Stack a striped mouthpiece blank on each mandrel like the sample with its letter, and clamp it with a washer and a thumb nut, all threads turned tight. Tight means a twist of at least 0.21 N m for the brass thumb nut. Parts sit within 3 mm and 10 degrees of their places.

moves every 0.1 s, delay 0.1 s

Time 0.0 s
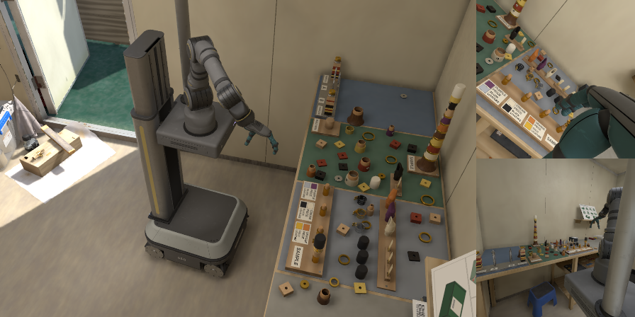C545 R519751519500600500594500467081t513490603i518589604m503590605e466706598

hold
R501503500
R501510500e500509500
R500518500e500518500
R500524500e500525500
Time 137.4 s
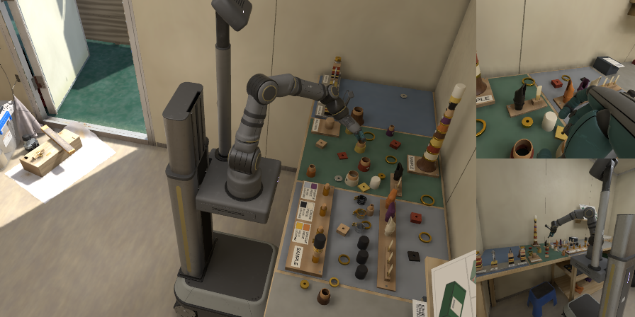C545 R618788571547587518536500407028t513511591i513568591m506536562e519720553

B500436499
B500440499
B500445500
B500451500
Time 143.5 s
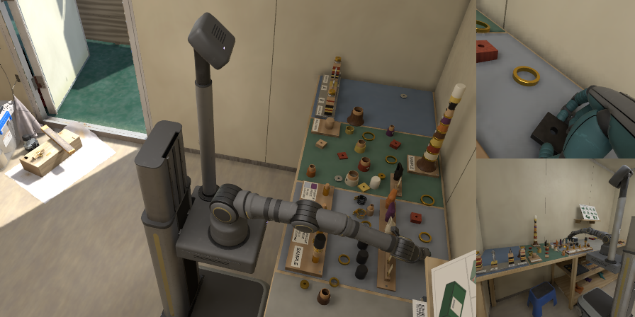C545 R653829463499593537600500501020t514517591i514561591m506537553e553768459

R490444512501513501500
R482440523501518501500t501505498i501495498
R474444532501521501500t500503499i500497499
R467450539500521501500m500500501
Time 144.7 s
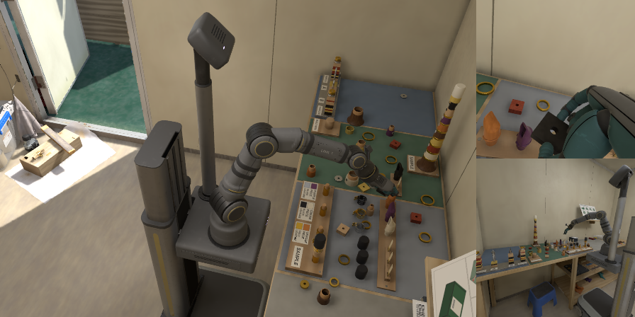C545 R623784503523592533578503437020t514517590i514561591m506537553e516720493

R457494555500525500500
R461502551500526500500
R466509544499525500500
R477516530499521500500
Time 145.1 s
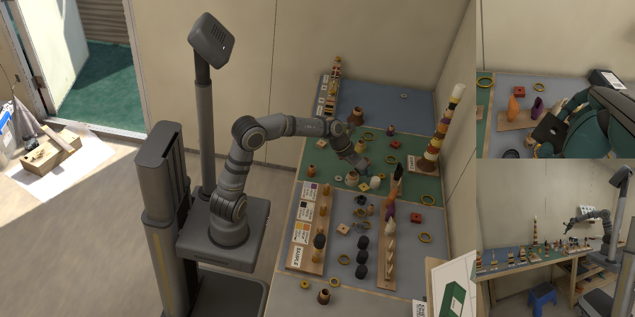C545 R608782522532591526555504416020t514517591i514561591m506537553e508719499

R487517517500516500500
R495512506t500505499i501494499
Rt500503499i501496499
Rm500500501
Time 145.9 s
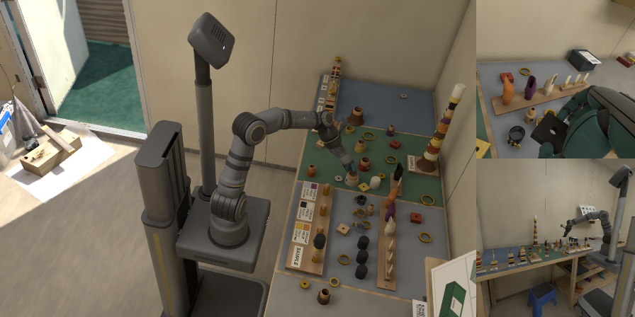C545 R602788531536591518535504406020t514517591i514561592m506537554e509722507

hold
R501500498
hold
R500500498500501500500
hold
R500499499
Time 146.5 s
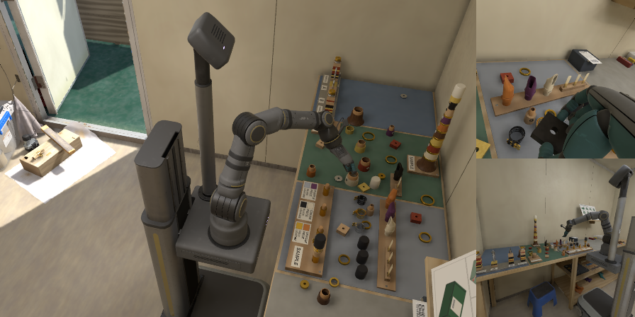C545 R602788530536592517535504406020t514517591i514561592m506537555e509722507

hold
B500502500
B500507500
B500515500
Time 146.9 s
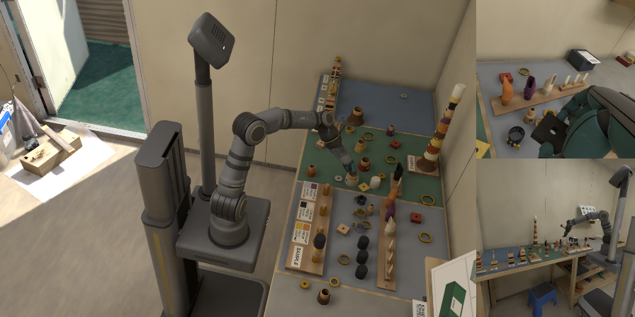C545 R602788531537591517534504406020t514517591i514561592m506537555e509722508

B500523500
B500530500
B500537500
B500543500
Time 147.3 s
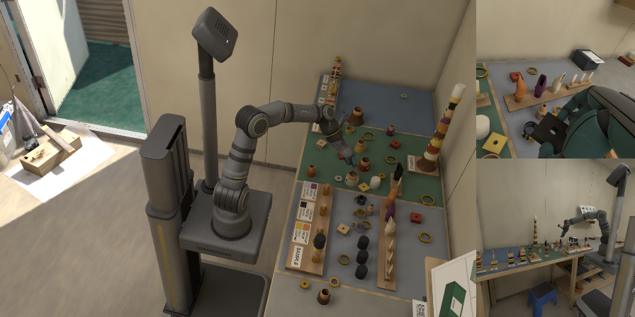C545 R604788541537591517534504406020t514517591i514561592m506537555e511722516

B500549501
B500554501
B500559500
B500564500
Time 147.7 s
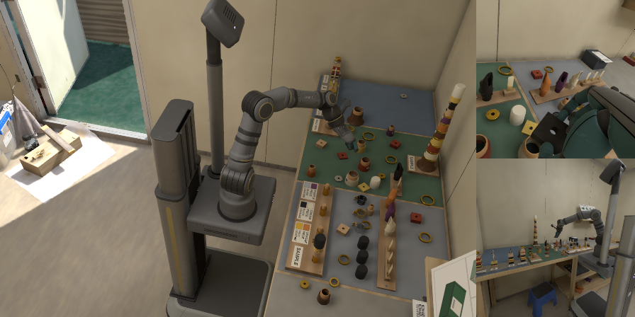C545 R610788562536591517534504406020t514517591i514561592m506537555e516722536

B500568500
B500570500
B500571500
B500573501
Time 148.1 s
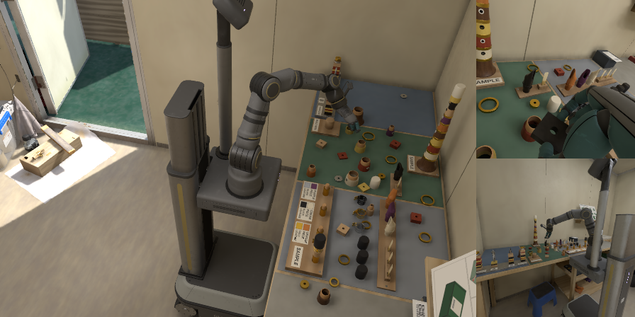C545 R617788590536592517534504406020t514517591i514561592m506537555e523722564

B500573501
B500573500
B500572500
B500570500
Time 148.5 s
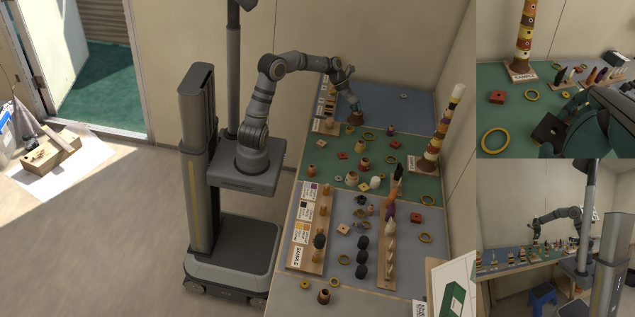C545 R625788621536592517535504406020t514517591i514561592m506537555e531722594

B500567501
B500563500
B500559500
B500554500
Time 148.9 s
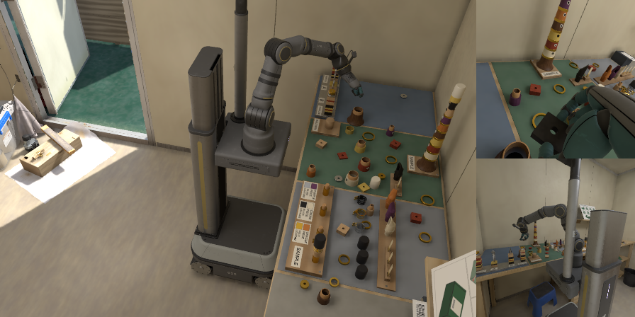C545 R632788648536592517535504406020t514517591i514561592m506537555e538722622

B500549501
B500543500
B500536500
Rt499503499 B500529500
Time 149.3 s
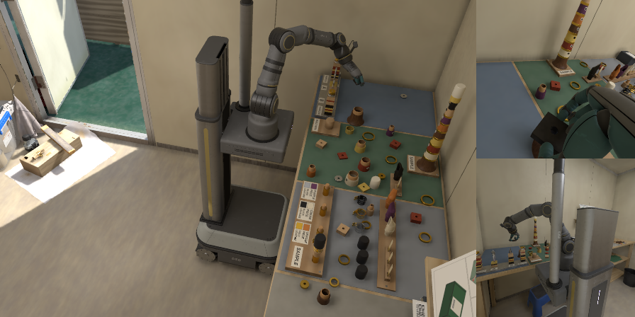C545 R637788668536592517535504406020t514517591i514561592m506537555e543722643

B500522500
B500515500
B500507500
hold
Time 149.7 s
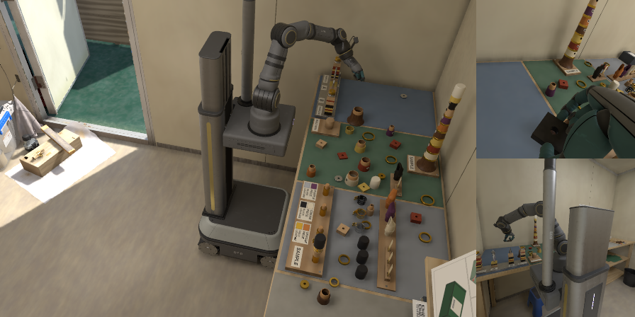C545 R639788676536592517535504406020t513517591i514561592m506537555e545722652

hold
R494497506501504500500
R486496516501509500500
R474497531501517500500
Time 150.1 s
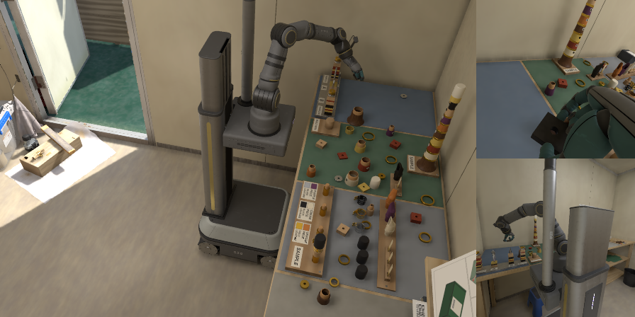C545 R637787677537591517532505405020t513517591i514561592m506537555e546722653

R464500543501524500500
R458505552501528500500i501495499
R458509553501528500500t500504499m500500499
R465514543501523500500t500505498i501494498
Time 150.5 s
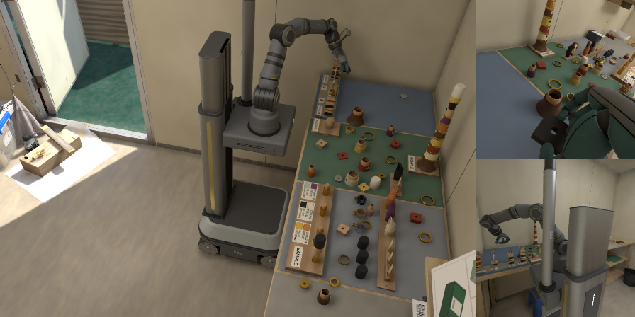C545 R625788693541591506503506400020t513517591i514561592m506537555e545728662

R475515530500517500500t500506498i501493497
R486511515500509500500i501492497m500500499
R495505506t501504499i501495499
Rt500503499i500496499
